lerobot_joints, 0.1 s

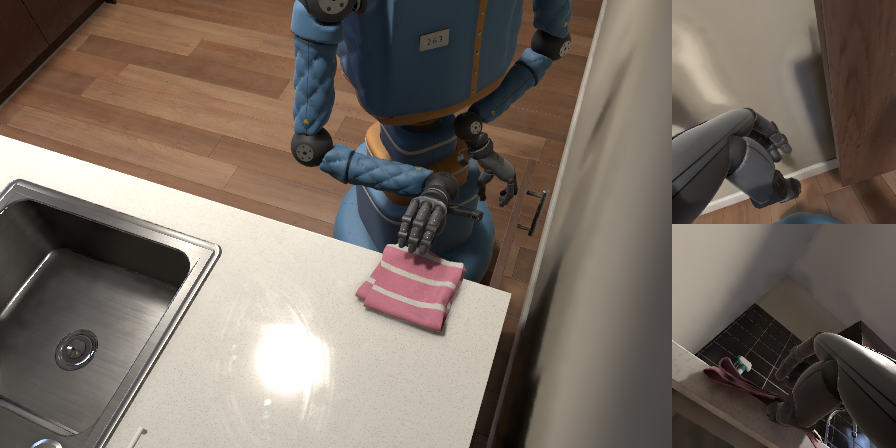R joints 21 22 -51 95 -92 -95 90, 522 -273 931, 69 -71 -15, 11 -11 99, 29, tips 17 23 124, 26 69 124, 6 67 124, -14 66 121. L joints 9 17 -74 93 -27 -90 135, 277 83 590, 16 -18 -97, -60 -80 5, 33, tips 17 -22 124, 26 -71 125, 6 -71 125, -15 -72 121. Torso joints 343. Camera 990 -549 1817, -55 15 -82, 38 92 -8
{"right_j1.pos": 21.3, "right_j2.pos": 22.3, "right_j3.pos": -51.0, "right_j4.pos": 95.2, "right_j5.pos": -92.4, "right_j6.pos": -94.7, "right_j7.pos": 89.8, "right_grip.pos": 30, "right_thumb_x.pos": 16.7, "right_thumb_y.pos": 22.9, "right_thumb_z.pos": 123.6, "right_index_x.pos": 25.5, "right_index_y.pos": 68.7, "right_index_z.pos": 124.3, "right_middle_x.pos": 5.6, "right_middle_y.pos": 67.4, "right_middle_z.pos": 124.4, "right_ring_x.pos": -14.3, "right_ring_y.pos": 66.4, "right_ring_z.pos": 121.2, "left_j1.pos": 8.5, "left_j2.pos": 16.8, "left_j3.pos": -74.1, "left_j4.pos": 93.3, "left_j5.pos": -27.4, "left_j6.pos": -90.1, "left_j7.pos": 134.7, "left_grip.pos": 34, "left_thumb_x.pos": 16.6, "left_thumb_y.pos": -22.2, "left_thumb_z.pos": 123.8, "left_index_x.pos": 25.7, "left_index_y.pos": -71.2, "left_index_z.pos": 124.8, "left_middle_x.pos": 5.6, "left_middle_y.pos": -71.2, "left_middle_z.pos": 124.8, "left_ring_x.pos": -14.8, "left_ring_y.pos": -71.5, "left_ring_z.pos": 120.8, "t1.pos": 343.2}

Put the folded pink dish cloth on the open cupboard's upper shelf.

{"right_j1.pos": 21.2, "right_j2.pos": 22.2, "right_j3.pos": -51.2, "right_j4.pos": 94.9, "right_j5.pos": -92.6, "right_j6.pos": -94.8, "right_j7.pos": 90.1, "right_grip.pos": 22, "right_thumb_x.pos": 16.7, "right_thumb_y.pos": 27.4, "right_thumb_z.pos": 123.6, "right_index_x.pos": 25.5, "right_index_y.pos": 64.6, "right_index_z.pos": 124.3, "right_middle_x.pos": 5.6, "right_middle_y.pos": 62.4, "right_middle_z.pos": 124.4, "right_ring_x.pos": -14.3, "right_ring_y.pos": 61.4, "right_ring_z.pos": 121.1, "left_j1.pos": 8.5, "left_j2.pos": 16.8, "left_j3.pos": -74.1, "left_j4.pos": 93.3, "left_j5.pos": -27.4, "left_j6.pos": -90.1, "left_j7.pos": 134.7, "left_grip.pos": 34, "left_thumb_x.pos": 16.6, "left_thumb_y.pos": -22.3, "left_thumb_z.pos": 123.8, "left_index_x.pos": 25.8, "left_index_y.pos": -71.8, "left_index_z.pos": 124.7, "left_middle_x.pos": 5.6, "left_middle_y.pos": -70.9, "left_middle_z.pos": 124.8, "left_ring_x.pos": -14.6, "left_ring_y.pos": -70.8, "left_ring_z.pos": 120.9, "t1.pos": 343.2}
